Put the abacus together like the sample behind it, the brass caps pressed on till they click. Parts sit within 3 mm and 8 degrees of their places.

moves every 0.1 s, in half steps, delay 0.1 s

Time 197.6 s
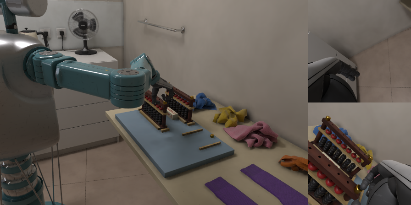C524 R518613492503600503588496548013t517526606i518565604m506544574e490564405 L343646578492599489440486421096t515512623i521394624m504394625e270610530

Ri498508510
R495524496i497509510
R495498496i497510510
R502482496
R512478496i498509505
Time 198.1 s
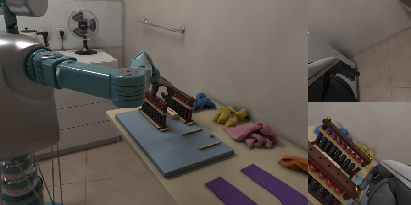C524 R517611492501600502587498548015t517526606i517568611m506544574e490563405 L343646578492599489440486421096t515512623i521394624m504394625e270610530

R534492493i499505501
R562516491i501496495
R584538487i502493494
R594550485
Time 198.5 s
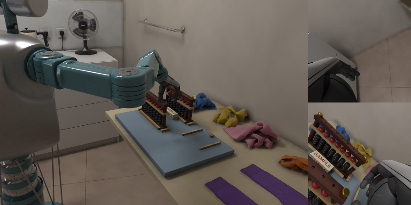C524 R527612490500600500588500548017t517526606i516572612m506544574e490563406 L343646578492599489440486421096t515512623i521394624m504394625e270610530

R596552483i501497497
R594552485i500499499e513502522
R594554485e516498530
R596552483t500499500
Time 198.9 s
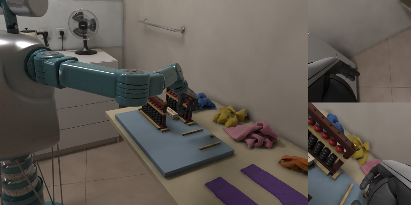C524 R546623487499600500587501548014t517526606i517568608m506544574e492564409 L343646578492599489440486421096t515512623i521394624m504394625e270610530

R594552485
R593552486
R581552487
R566550490
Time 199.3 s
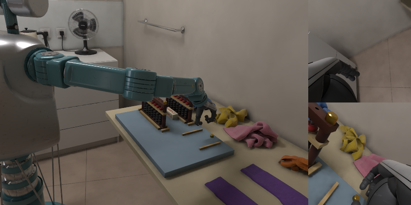C524 R566634484499600500587501548015t517526606i517568608m506544574e496566420 L343646578492599489440486421096t515512623i521394624m504394625e270610530

R544544493
R522534497
R507522500
R501510502
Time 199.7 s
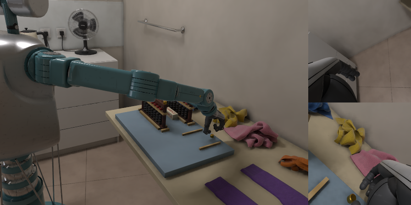C524 R574642482499600500587501548015t517526606i517568608m506544574e498570429 L343646578492599489440486421096t515512623i521394624m504394625e270610530

hold
hold
R499510498t500503500i500497500
R499520498t501505500i501495500
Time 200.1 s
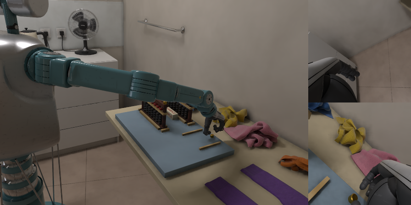C524 R574643482500600500587500548015t517526606i517568608m506544574e498571430 L343646578492599489440486421096t515512623i521394624m504394625e270610530

R500524500i501495500
R500520500i500495500
Rt500502500i500495500
R500504500i501495500
